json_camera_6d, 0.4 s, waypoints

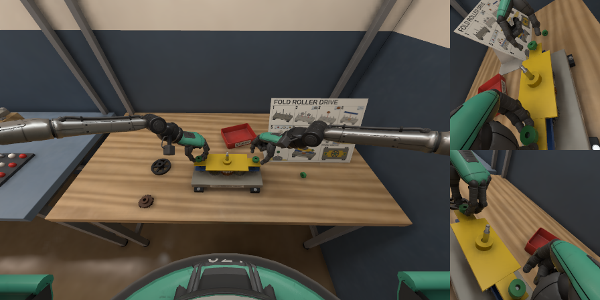R 128 23 588, -28 70 65, -52 -68 51, 29, tips 15 16 124, 15 77 125, 6 43 74, -10 40 66, -22 39 60. L -106 32 603, 1 68 74, -91 31 -27, 20, tips 15 -28 124, 24 -63 125, 6 -62 125, -10 -43 56, -22 -42 51. Base. Head 0 47. Camera 605, 0 -66 -75
{"right": {"position": [0.128, 0.023, 0.588], "rotation": [-0.805, 0.198, -0.560, -0.523, -0.683, 0.510], "gripper": 0.029, "thumb": [0.015, 0.016, 0.124], "index": [0.015, 0.077, 0.125], "middle": [0.006, 0.043, 0.074], "ring": [-0.010, 0.040, 0.066], "little": [-0.022, 0.039, 0.060]}, "left": {"position": [-0.106, 0.032, 0.603], "rotation": [0.409, 0.669, -0.621, -0.912, 0.306, -0.272], "gripper": 0.020, "thumb": [0.015, -0.028, 0.124], "index": [0.024, -0.063, 0.125], "middle": [0.006, -0.062, 0.125], "ring": [-0.010, -0.043, 0.056], "little": [-0.022, -0.042, 0.051]}, "base": [0.000, 0.000, 0.000], "head": [0.001, 0.821]}

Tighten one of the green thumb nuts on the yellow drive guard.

{"right": {"position": [0.127, 0.017, 0.580], "rotation": [-0.550, 0.573, -0.607, -0.833, -0.428, 0.351], "gripper": 0.029, "thumb": [0.015, 0.016, 0.124], "index": [0.015, 0.077, 0.125], "middle": [0.006, 0.043, 0.073], "ring": [-0.010, 0.040, 0.065], "little": [-0.021, 0.039, 0.059]}, "left": {"position": [-0.106, 0.032, 0.603], "rotation": [0.409, 0.669, -0.620, -0.912, 0.306, -0.272], "gripper": 0.005, "thumb": [0.018, -0.046, 0.119], "index": [0.022, -0.051, 0.122], "middle": [0.006, -0.056, 0.123], "ring": [-0.011, -0.043, 0.056], "little": [-0.021, -0.041, 0.051]}, "base": [0.000, 0.000, 0.000], "head": [0.001, 0.819]}
